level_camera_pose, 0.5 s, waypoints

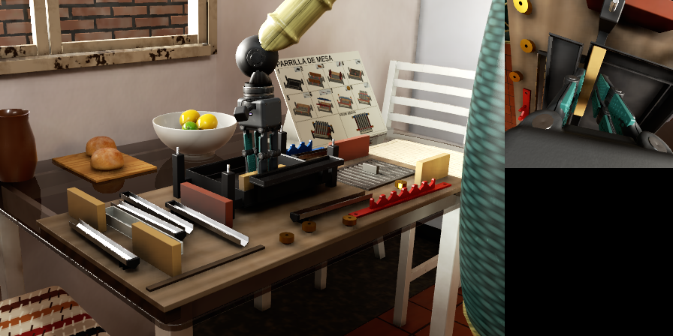R 26 389 1249, 6 100 -8, -67 10 73, 24. Base. Camera 515, 0 30 95, 100 -2 0
R507597562506600492433510573024 B500500500

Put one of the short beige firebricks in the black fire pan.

R505589562506600492436510576024
